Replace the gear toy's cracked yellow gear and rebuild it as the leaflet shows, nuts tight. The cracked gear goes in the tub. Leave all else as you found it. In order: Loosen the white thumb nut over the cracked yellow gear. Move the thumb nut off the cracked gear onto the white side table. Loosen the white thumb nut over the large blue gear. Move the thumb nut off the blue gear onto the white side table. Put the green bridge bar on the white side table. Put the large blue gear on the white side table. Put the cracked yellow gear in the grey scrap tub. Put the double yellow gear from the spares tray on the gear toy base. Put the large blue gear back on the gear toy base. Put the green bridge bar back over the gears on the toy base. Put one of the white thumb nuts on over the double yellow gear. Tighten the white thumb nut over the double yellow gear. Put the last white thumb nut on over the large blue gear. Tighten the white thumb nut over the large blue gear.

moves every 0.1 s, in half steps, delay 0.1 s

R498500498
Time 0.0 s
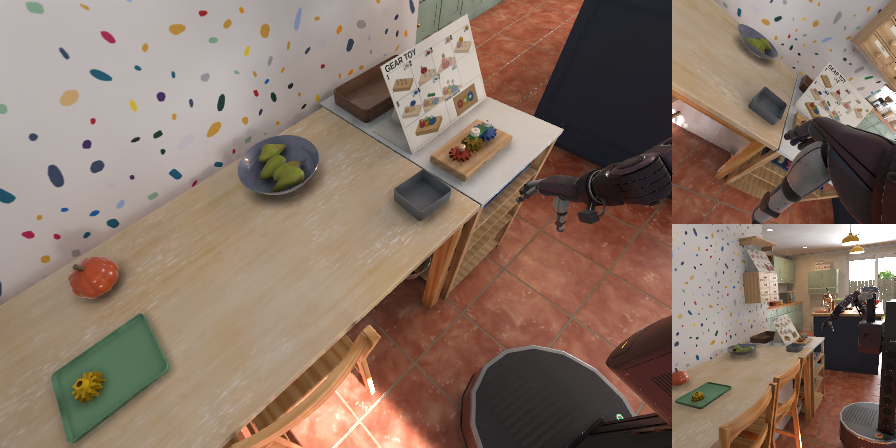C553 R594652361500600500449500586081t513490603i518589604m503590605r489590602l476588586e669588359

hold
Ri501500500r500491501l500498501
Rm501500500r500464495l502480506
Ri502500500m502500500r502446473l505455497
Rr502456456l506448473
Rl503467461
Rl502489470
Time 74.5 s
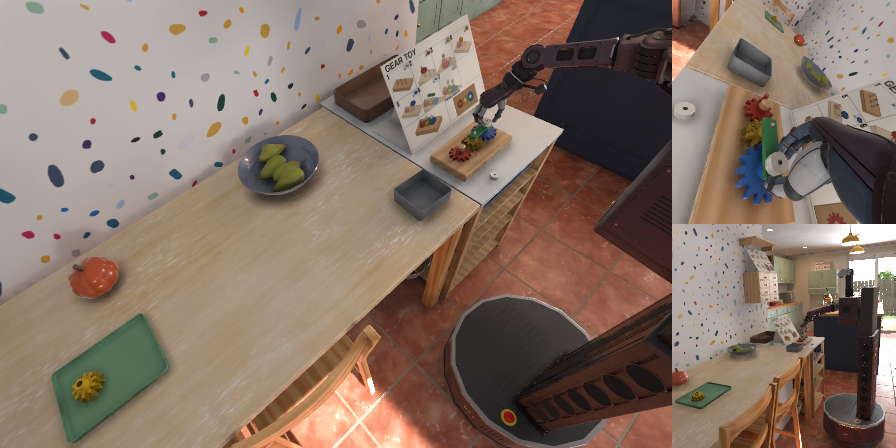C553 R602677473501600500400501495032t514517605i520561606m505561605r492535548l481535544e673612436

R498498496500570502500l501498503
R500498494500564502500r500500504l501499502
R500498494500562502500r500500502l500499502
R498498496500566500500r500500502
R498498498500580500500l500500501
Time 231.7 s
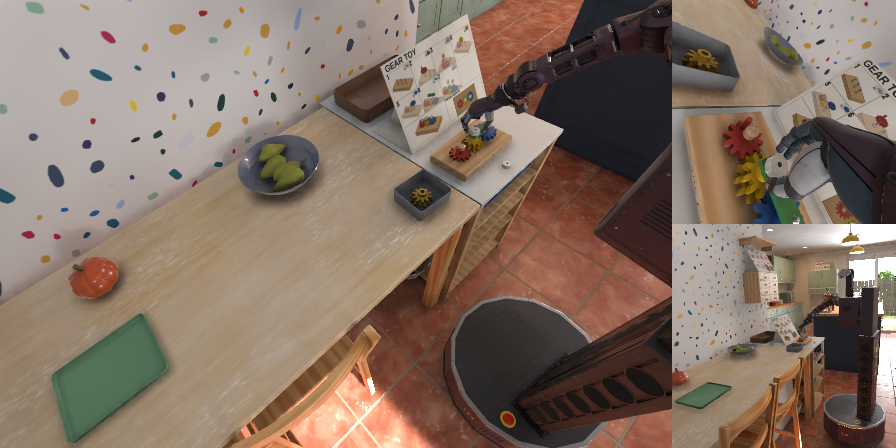C553 R590677463500600501403500525032t512517605i520562606m505561605r492533556l482533550e664596436

R502498498500426500500e511594493
R504500498500414500500
R500498498500398500500
R498498496500410502500t500506500i500494500m500495500
R496498494500448502500
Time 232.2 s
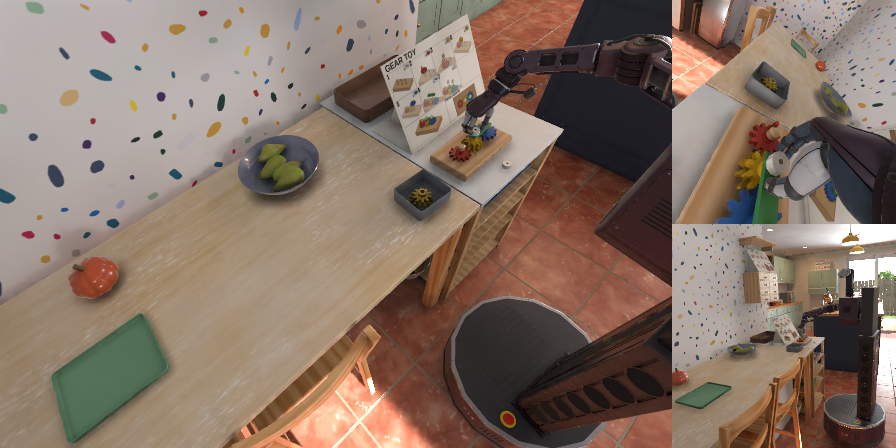C553 R591677463500600500411499454032t512517605i520562606m505561605r492533556l482533550e661615436

Rt500503500i500497500m500498500
R500498498502496498500t501509498i499496499m500497499r500500499l500500499
R500498498502524498500t501514496i499494498m500495498r500500497l500500498
R500498500502568498500m500494498e566480503
R500498498502594500500i499493498m500494498l501500498
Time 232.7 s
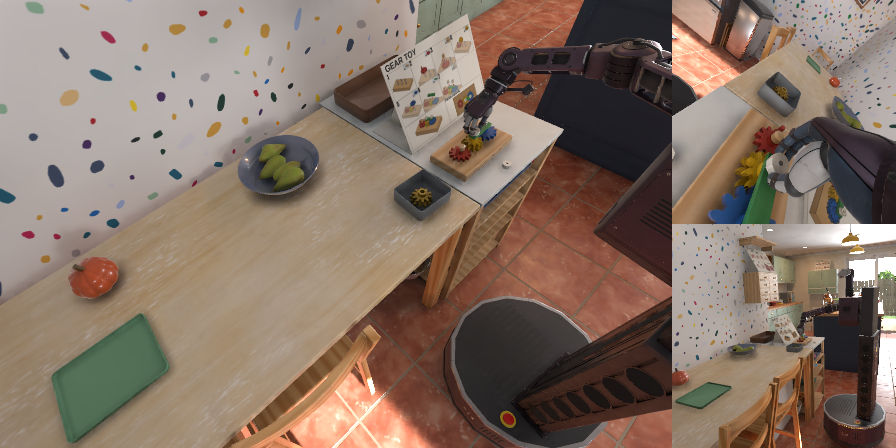C553 R590677463500600500412500452021t513523604i520556605m505556605r492533554l482533549e656617435

R500498498500590502500r500500498l501500498e558454501
R498498498500580502500r500500498
R498498498500574502500r500500498l500500498
R500498498500566502500
R500498496498560502500i499495499m500496499r500500498l500500498e504478502
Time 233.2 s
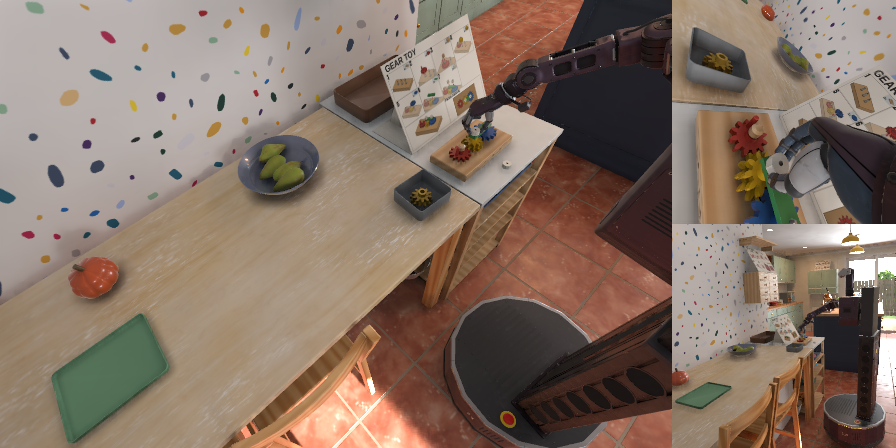C553 R590677463500600501403500522021t512523604i520556605m505556605r492533551l483533546e668605436

R498498496498558500500t501511497r500500498
R500498498500564500500r500500498l500501498
R498498498500584500500t503510498r500501498e498538498
R498498500502604500500t503509498
R498498500502616500500i499496499l500501499
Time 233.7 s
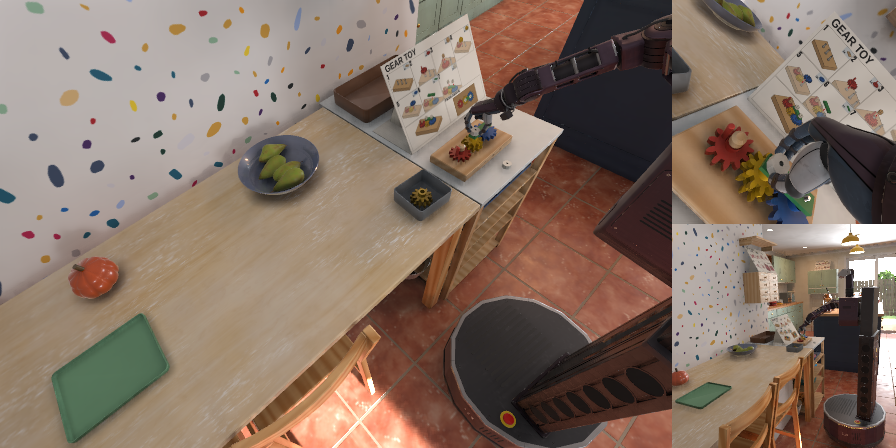C553 R590677463500600500433500574021t512523604i520556605m506556605r492534548l482534543e668606436

R498498500502620500500t502508498m499496499r499501499e422506504
R498500498500620500500i500497499m499497499e396476503
R498500498500620498500t501507498m500498499r499501500e375446496
R500500498500620498500l500500501e362434481
R500498500502610498500t502505500i500498500
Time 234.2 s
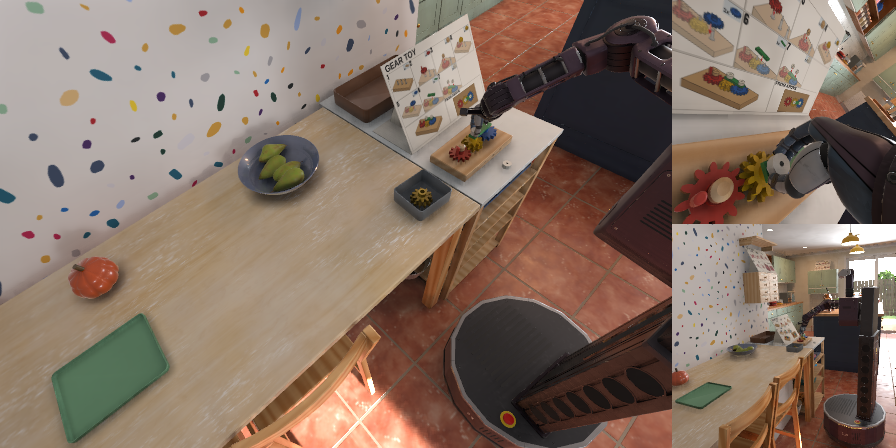C553 R590677463500600500528500596021t511522604i520555605m505556605r491535547l482535543e648605436

R498496500502570498500t501502500i499500500m500499500l501500500e412460473
R500496498500530498500t501499500i500502500m499501500l500500499
Rt501497500i500504500m499503500e479484492
R500498498t501496500i500505500m500504500
R498498498500502500500
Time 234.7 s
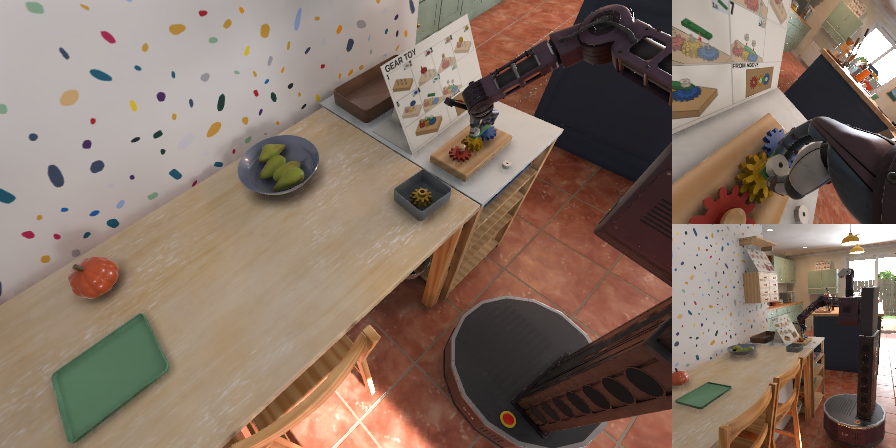C553 R591677463501600500565499576026t512519605i520558605m505558605r491535548l482535543e630596431

Rm500502500r500499501l500500501
Rm500501500r500499504
Rr500499503l500499503
Rl501498505
R500498498500470500500i500501500r500500502
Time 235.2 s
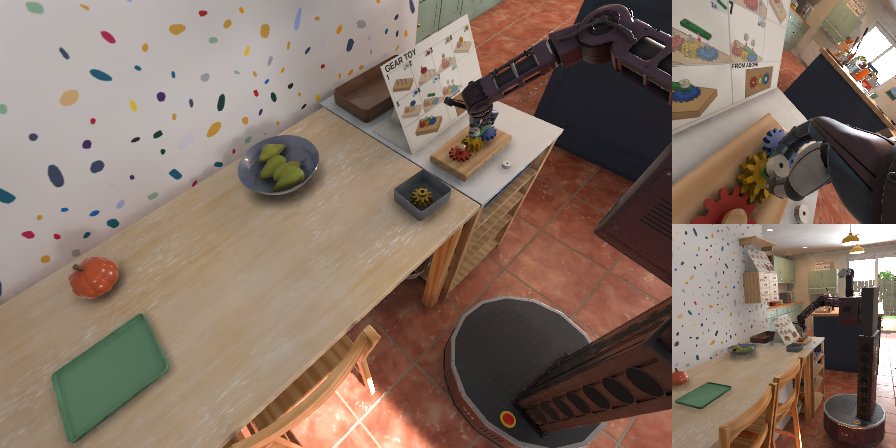C553 R590677463500600500565500576031t512517605i520561605m505561605r491534551l481534545e629596431

R500498498500426500500l500500503e539470511
R502500498500394500500l500500501e574478520
R502500494500384500500r500500502l500500501e611514527
R500500496500382500500e633544525
R500498500500382502500l501500501e626544514
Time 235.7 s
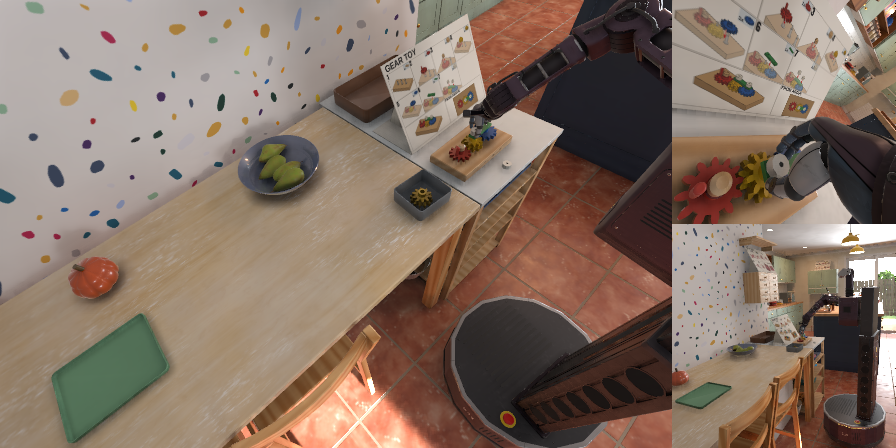C553 R590677463501600500498500600032t512517605i520562605m505561605r491534553l482533549e643593435

R502498500500382502500r500500502e607534503
R500498496500382502500
R500496500502402502500l500500501
R500498500502432502500
R500498500500452502500
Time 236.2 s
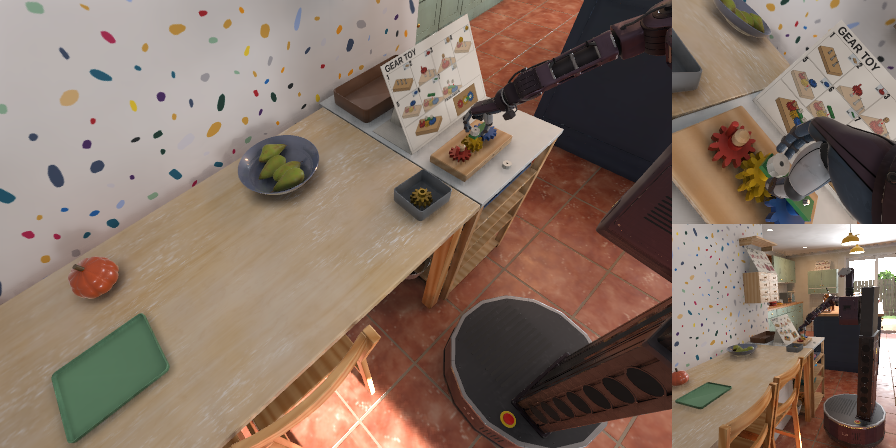C553 R590677463501600501418500557032t512517605i520562605m505561605r491534556l482533550e664597436

R500498500498460502500e486474497
R498496502500460500500
R498498500502460500500
R498498498500450500500
R502500498500436500500e532596495
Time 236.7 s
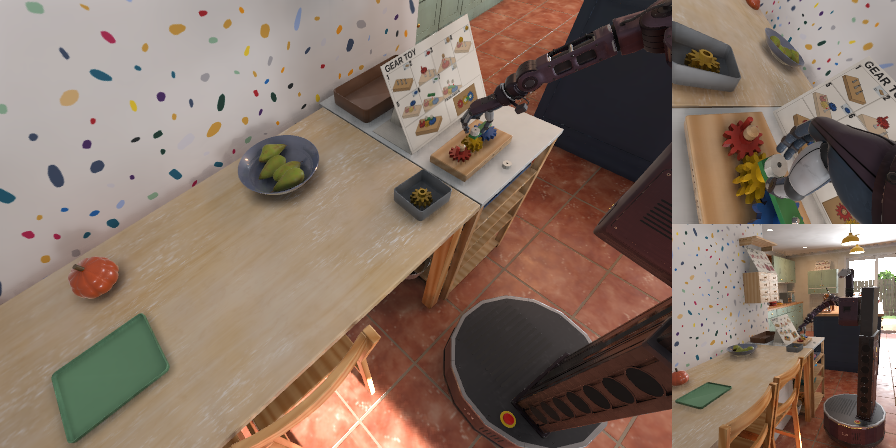C553 R590677463500600501403500524032t512517605i520562605m505561605r491534556l482533550e664596436

R502498498500426500500e507596493
R502500498500414500500
R498500496500398500500t501502500m500499500
R498498496500412502500t501505500i500496500m500496500
R498498496500454502500
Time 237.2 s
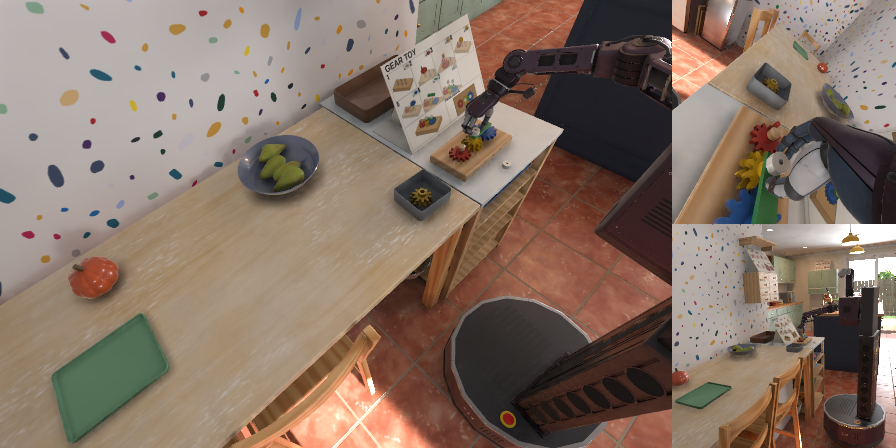C553 R590677463500600500412499453031t512518605i520562605m505561605r491534556l482533550e660616435

R500498496502484500500t500504500i500496500m500496500
Rt500501500i499500500m501500500
R500498498502528500500t501509498i499497499m500497499r500500499l500500499
R498498500500574498500t502515496i499494499m500494498r500500497l501500498e570476502
R500498498500594500500t501513496i500495499m500495498
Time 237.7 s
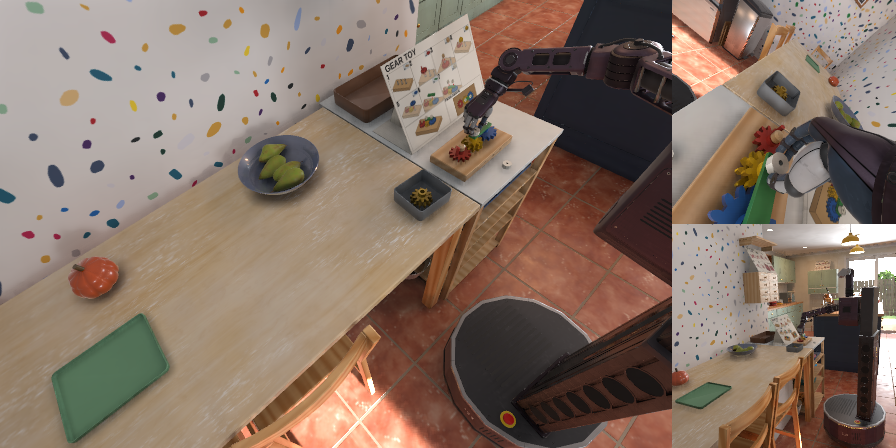C553 R590677463500600500412500453022t512523604i519558605m505557605r491534555l482533550e656617435

R500496496500590502500t501513496i500494499m500495498l501500498e558452501
R498496496500580502500t501513496i499493498m500494498r500500498l500500498
R498496496500572502500t502516495i499491498m499492498r500500498
R498496496500564502500r500500498l500500498
R498498496498560500500t502515496i499493499m500494498r500500498
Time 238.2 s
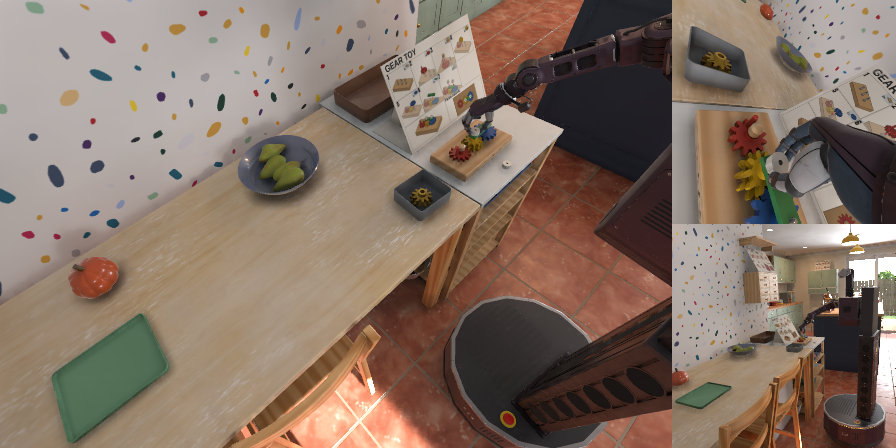C553 R591677463500600501403500523020t512524604i520557605m505555605r492534552l482533547e668605436

R498498496498558500500t503513496i499494498m500495498r500500498l501501498
R498498496500566500500t503510498i499496499m500496499r500500498
R498498498500586500500t503508498i500497499m500497499r500501498l500501498
R498498498500606500500t503507498e482558499
R496498498502618500500i500497499m500498499
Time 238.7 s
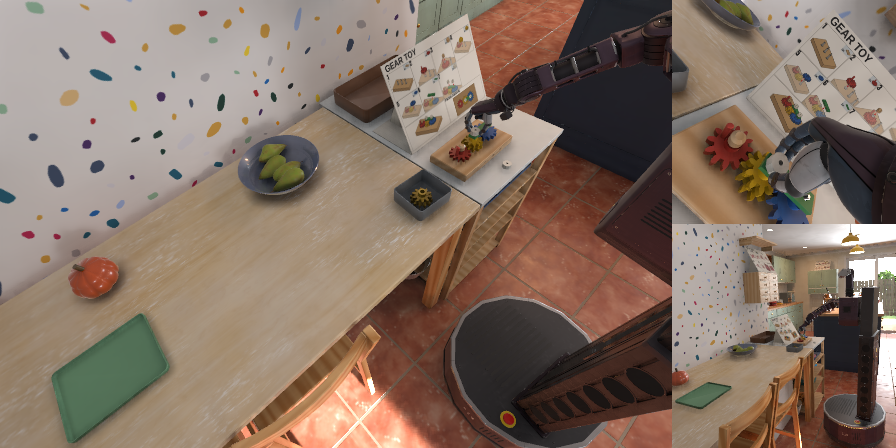C553 R591677463500600500434500575021t512523604i520557605m505556605r492534549l482534544e667604436

R496498498502620500500r500501499e420520503
R496498498500620500500t503509498e396478503
R498500498500620498500t504511498i499496500m500496499r500501499e375446494
R498498500500622496500t504514496i499495499m500495498
R498496500502608496500t503509498i499497499m500497499
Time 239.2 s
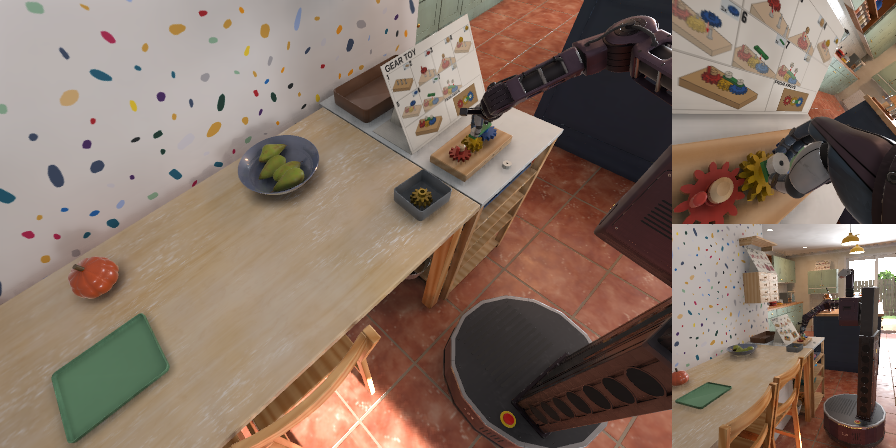C553 R591677463500600500529500596021t512523604i520556605m505555605r492535548l482534543e648605436

R498496500502568498500t500502500i500499500m500499500e418462475
R498496500500528500500t500498500i501502500m500502500e461476485
Rt501496500i501504500m500504500
R500498498500504498500m500504500e488494495
R500498498500502498500i500502500e490496497
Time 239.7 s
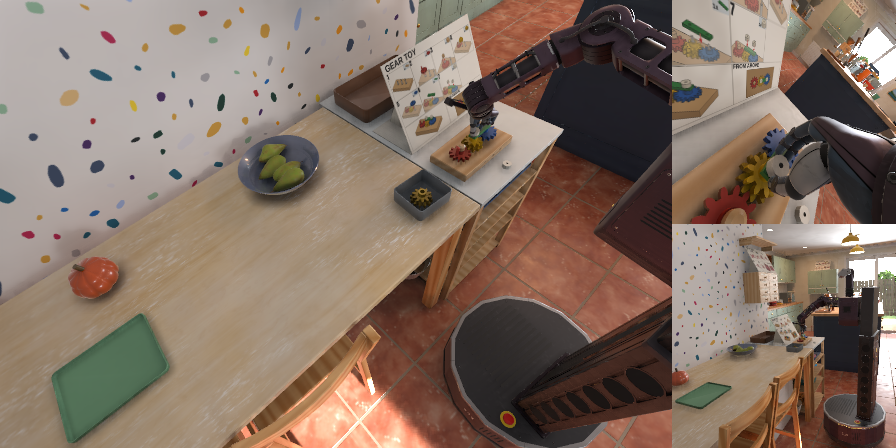C553 R590677463500600500565500576027t510519604i520559605m505558605r492535547l482534543e630596431

Re494498498
Rt500499500m500501500r500500501l500500501
Rt501499500i500501500m500501500r500497503l500500503
Rm500501500r500499505l500499503
Rt501499500r500499503l501498503
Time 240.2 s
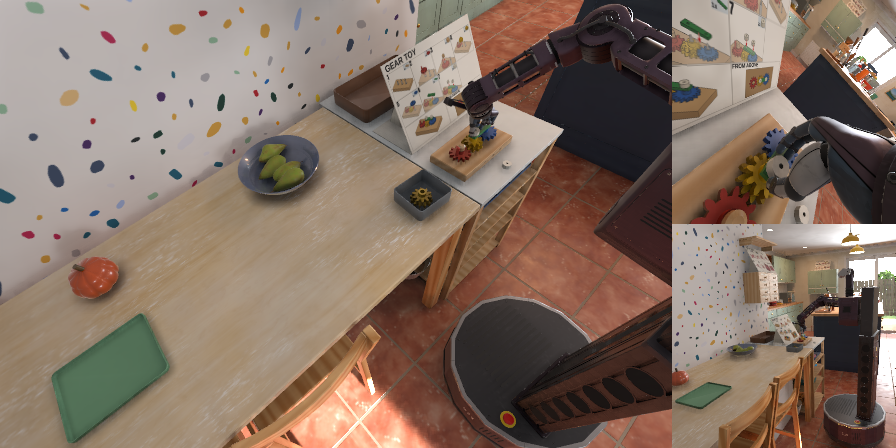C553 R590677463501600500565499576030t512518604i520560605m505561605r492534549l482534545e629595431

R500498496500486500500i500501500r500500502l501499503
R500498498500446500500m500501500r500500502l500499503
R500500498500406500500l500500502
R502500496500386500500r500500502e596494524
R500500494500380500500r500500502l500500501e625528526
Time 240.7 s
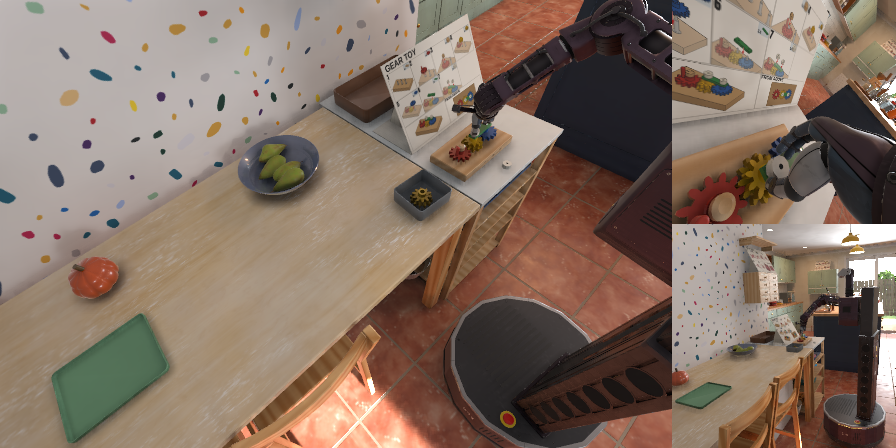C553 R590677463501600500527499596032t512517604i520561605m505562605r492534553l482533549e635593433

R500500496500380502500e634548519
R500498500500380502500e621542508
R502496498500382502500
R500498498500392502500
R500498498500416502500
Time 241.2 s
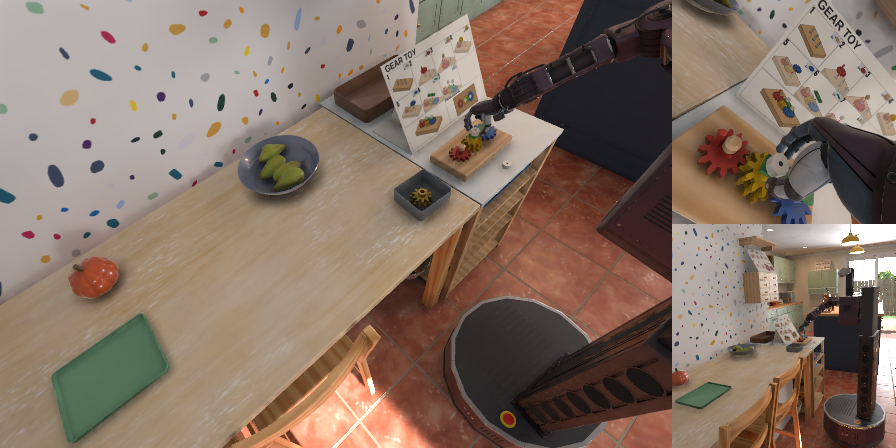C553 R591677463501600500431501573032t512517604i520561605m505562605r492534555l482533550e662599437

R498496500500444502500e492474499
R500498500500458502500e490476497
R500498502502462502500e498494498
R498496502502462502500
R498498498500454500500
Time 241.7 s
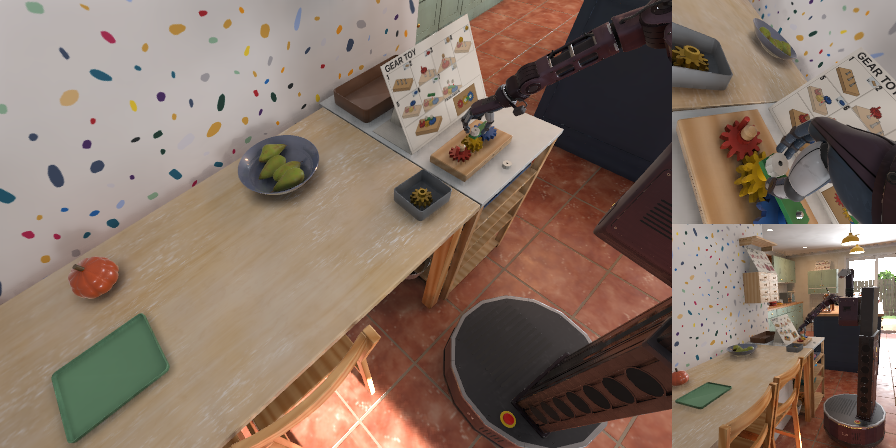C553 R590677463499600501406499534032t512517604i520561605m505562605r492534555l482533550e662593436

R500500498500440498500
R502500498500430500500e516596495
R500500498500418500500
R502500498500402500500
R498496496500402502500t500505500i500496500m500496500
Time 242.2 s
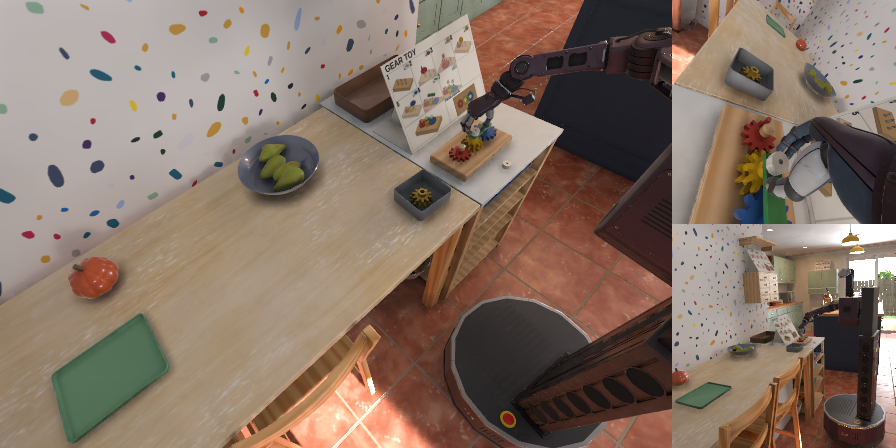C553 R591677463500600500403500476032t512517604i520561605m505562605r492534555l482533550e666612436

R498498494500438502500
R498498496502474500500i500496500m500496500
Rt500504500i500496500m500496500
R500498498500498500500t500501500i500501500m501500500
Rt501508498i499497499m500497499r500500499l500500499
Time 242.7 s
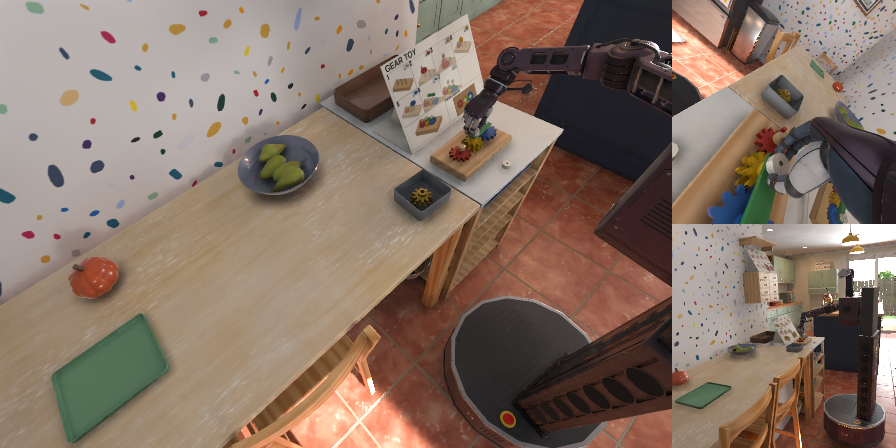C553 R590677463499600500418499442023t512522604i520557605m505557605r492534555l482533550e654617435

Rt501513496i499494498m500495497r500500497l501500498
Rt501511497i499495499m500495498
Rt501512497i499494499m500495499l501501498
Rt501513496m500494498r500500498l501500498
R498496498502522500500t501514496i499492498m500493498r500500498
R500498498502554500500t501515496i499492498m500493498r500500498l500500498
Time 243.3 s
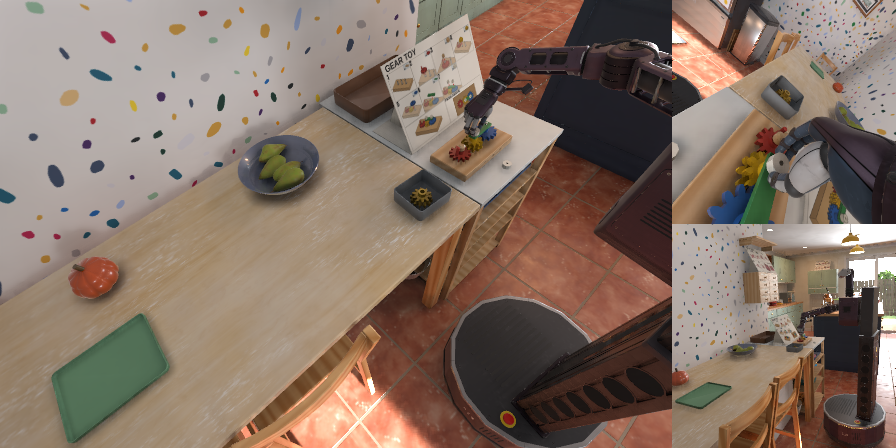C553 R590677463499600499419499442020t513524604i520557605m505556605r492534552l483533547e654617435

R500498498500574500500t501516495r500500498l500500498e570476500
R500498498500580500500t502517495i499491498m500493498r500500498
R498498498500578500500t502519494i499490498m499491497r500501498l500500498
R498498498500574500500t502520493i498489497
R498498498500568502500i498490497l500501499
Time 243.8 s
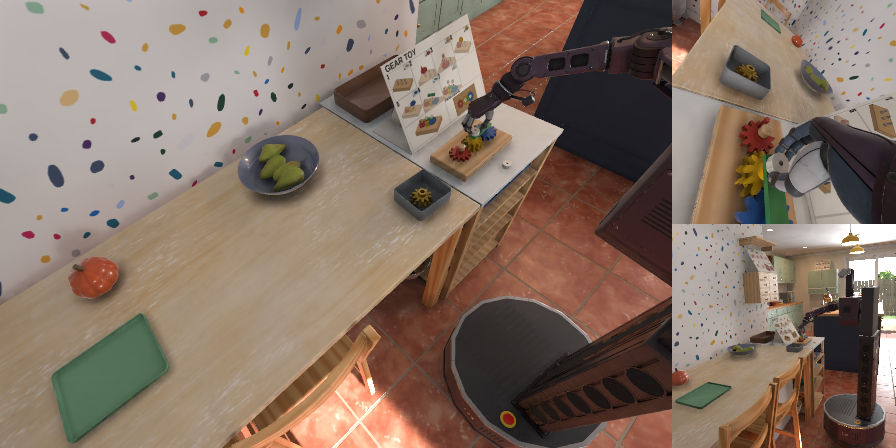C553 R591677463500600501400500496019t513524604i521556605m505555605r492534549l482533545e668611436

R500498498500560502500t502518494i498491497m500493497r499501499
R500498498498552502500i499492497e494466502
R498498498498550500500t502517495i499492498l500501499
R498498498500550500500t502516495m500494498r500501499
R498498498500550500500
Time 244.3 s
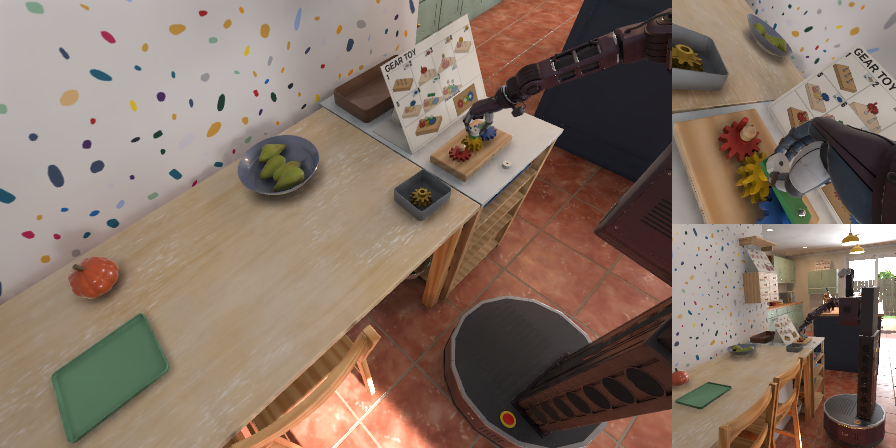C553 R591677463500600500411500545019t512524604i521556605m505555605r491535548l482534543e668602436

R498498500500550500500i498493498l500501500
R498498500502550500500t502515495
R498498500502548500500m500494498
R498498500500548500500t502515496i499494498
R500498500500548500500t503516495i499493498e478508502
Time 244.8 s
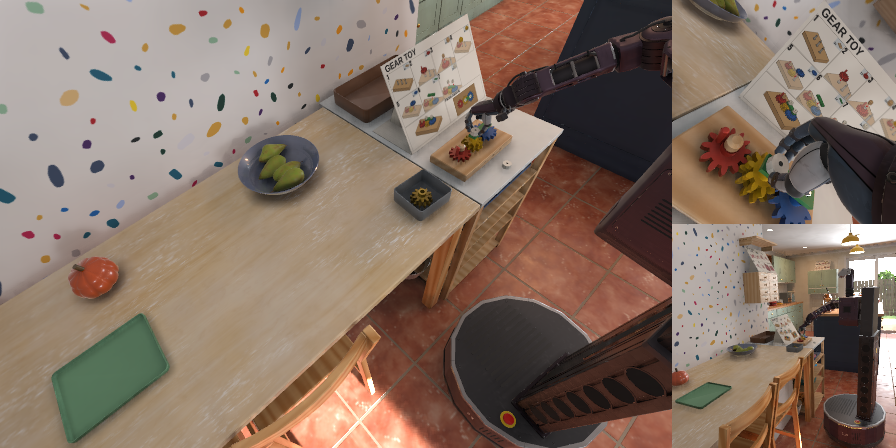C553 R590677463500600501438499578020t512523604i520556605m505555605r492536547l482535543e667607436

R500498500500550500500t503517495
R500498500500550500500
R500498500500550500500e464506501
R498498498500548498500e456498502
R498498498500548498500e452482502
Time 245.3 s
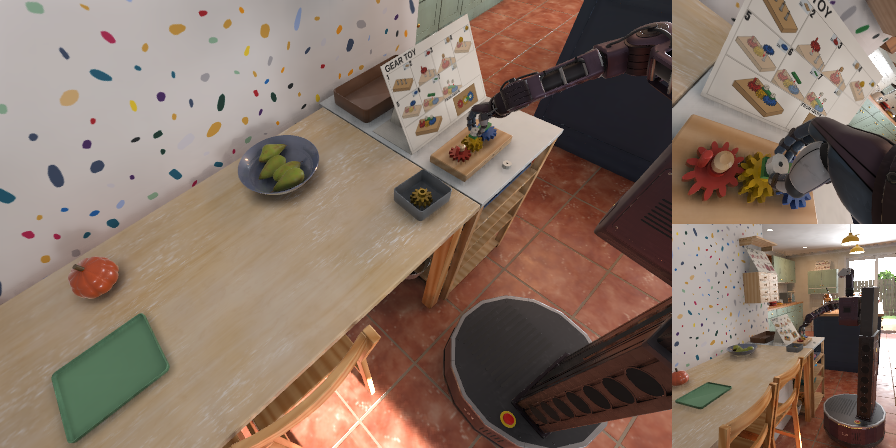C553 R590677463499600501475499597020t511523604i520555605m505555605r492536547l482535543e660609436

R500498500500544498500e456476502
R500498500500532500500t507516495
R500498500500522500500e476486498
R500500498500500500500e500500500
R500500498
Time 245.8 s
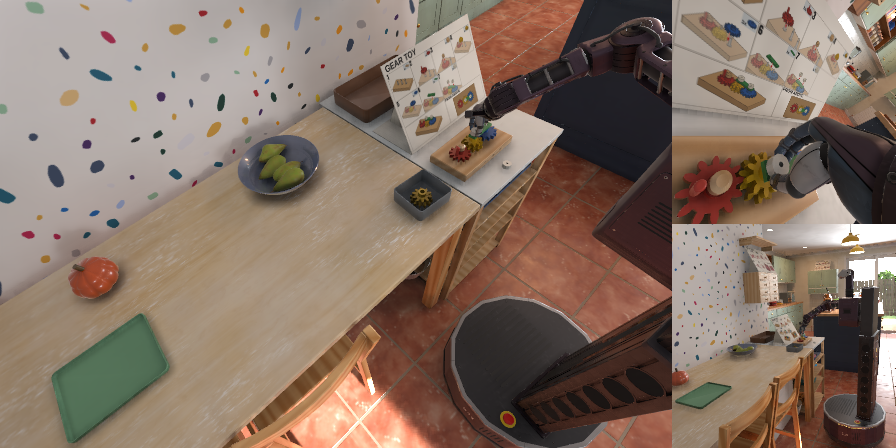C553 R590677463500600501507499600019t509523604i520555605m505555605r492536547l482535543e651606436

hold
hold
hold
Rt508516495
hold
Rt503508498i499497499m500497499
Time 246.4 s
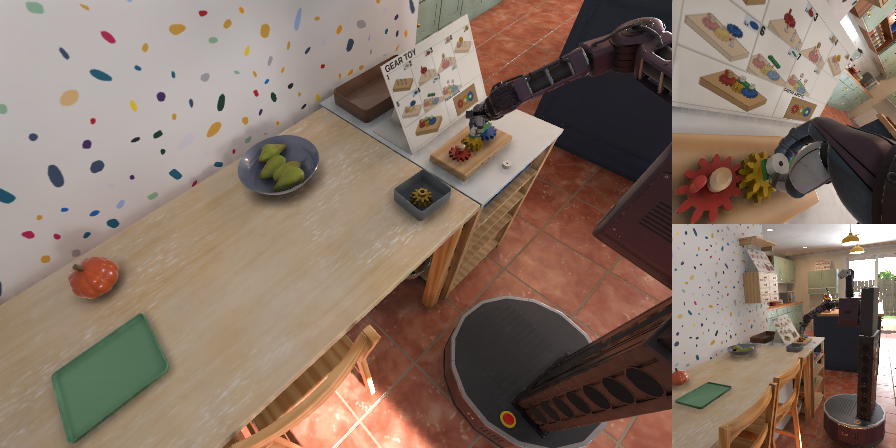C553 R590677463500600501503499600019t511524604i520556605m505555605r492536547l482535543e652606436

R500498498498500500500t499500500i500501500m500501500e496492500
Rt499497500i500502500m500502500e496486500
R500498498498498500500t500496500i500504500m500504500
R500488498500492500500t501493500i500507500m500507500r500500501l500499502e504484502
R500470498500486498500t502494500i500505500r500499503
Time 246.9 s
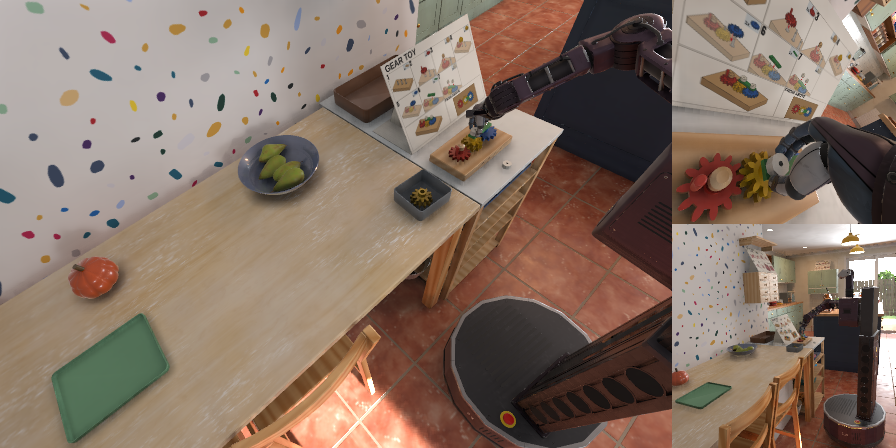C553 R590677463500600500502500600026t510520604i520559605m505558605r492536547l482535543e652605436

R505460492500478500500r500497504l501498505
R515462485500470500500r500499505l500499503
R532472475500466500500l500500503
R545486464500464500500r500500503l500500501
R551496458500464500500t501500500r500500502l500500501
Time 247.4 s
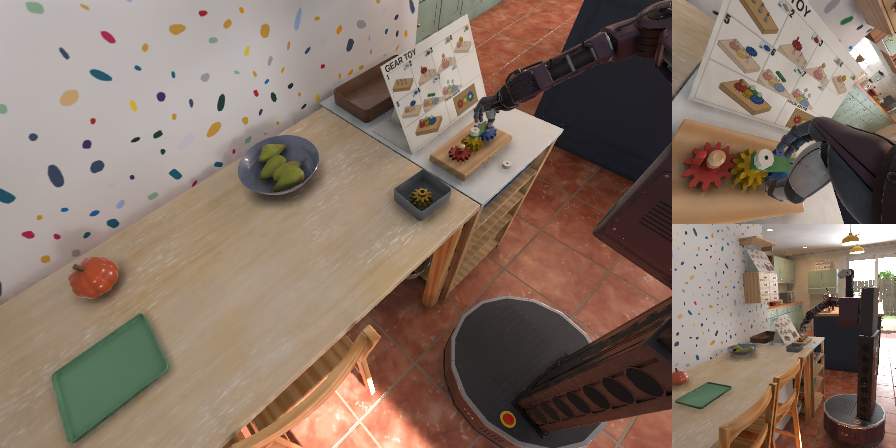C553 R595669460500600500479500598036t512515604i520563605m505563605r492534553l481534548e661599437

R553500458500464500500r500500502l500500501
R553506460500464500500
R549512460500464500500r500500501l501500501
R543524464500464500500l501499501
R540536469500462498500
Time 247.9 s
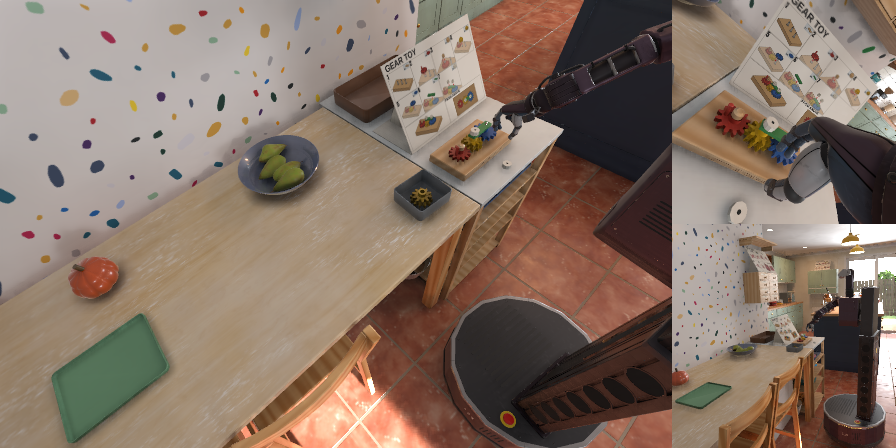C553 R608671450500600500449500586036t513515604i520563605m505563605r492534555l482534549e681600433

R532548473500462500500
R526556478500464500500e537532483
R517560485500466500500e525536488
R509560491500466500500e511532493
R504550496500472500500e500524498
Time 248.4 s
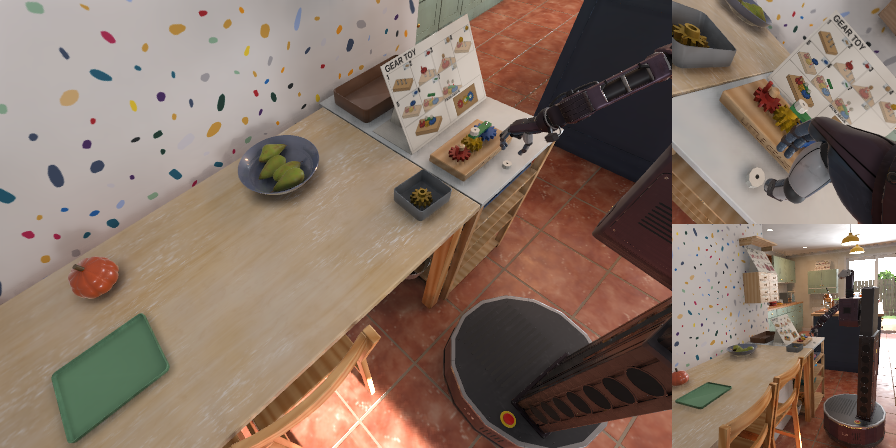C553 R615684444500600500425500566036t513515604i520563605m505563605r492534555l482533550e691606429

R500534498500480500500e496514500
R498520498500490500500
R500508500500496500500
hold
hold
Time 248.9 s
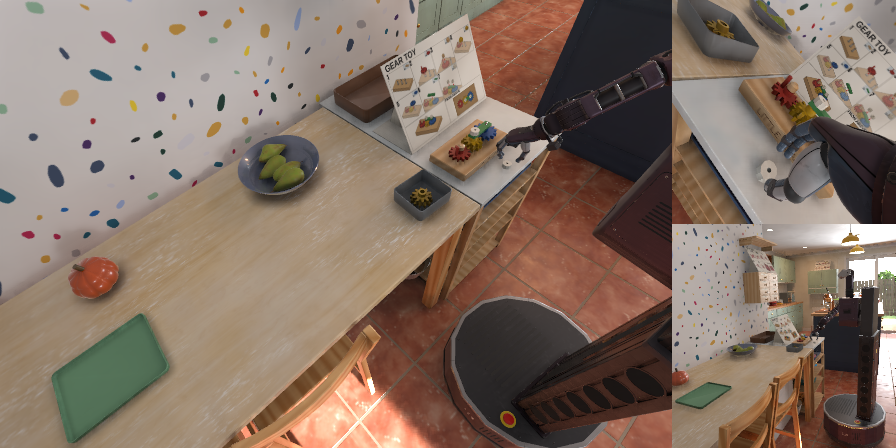C553 R615691444500600500417500555036t513515604i520563605m505563605r492534555l482533550e690610429

hold
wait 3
R498514498t500503500i499499500m500499500
R498528498t500508500i499497500m500497500r500500498l500500499
R498534498t500502500i500499500m500499500r500499500l500500501
R498530498t500506499i500497500m500497499r500500499l500500499
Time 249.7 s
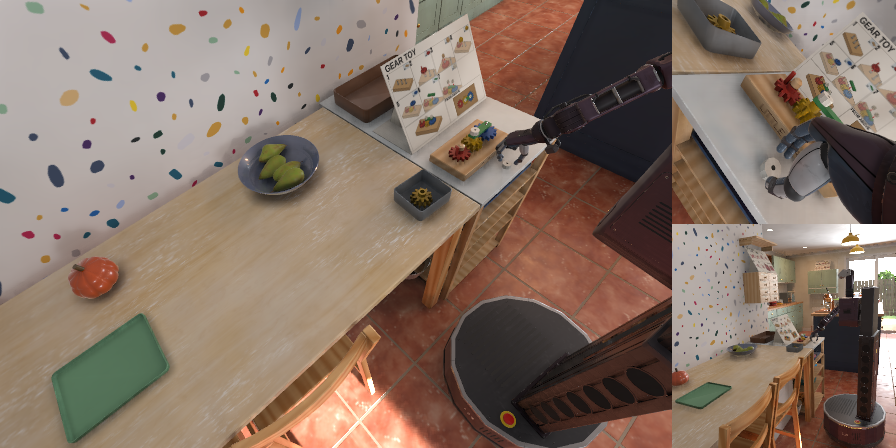C553 R615695444500600500417500556030t513519604i520561605m505562605r492534555l482533549e690612429

R498518496t500497500i500501500m500501500r500500501l500500501
R500506498500500500500
Rt500496501
Rt500503500i500496500m500496500
Rt500504500
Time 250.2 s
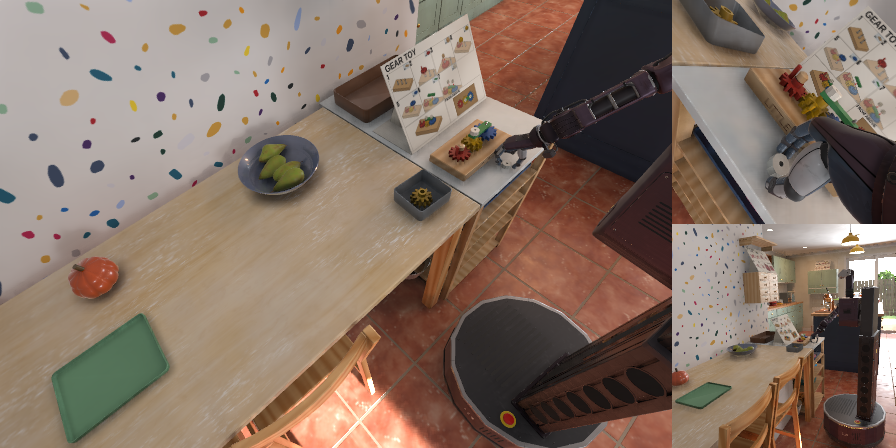C553 R615698444500600500417500556032t513517604i520562605m505562605r492534555l482533550e689614429

Rt500505500m500496500
R498500498t500504500i500496500m500496500
Ri500496500m500496500
Rt500501500i500501500m500499500
Rt500506498i500499499m500499499r500500499l500500499
Rt501511497i499497499m500497498r500500497l501500498
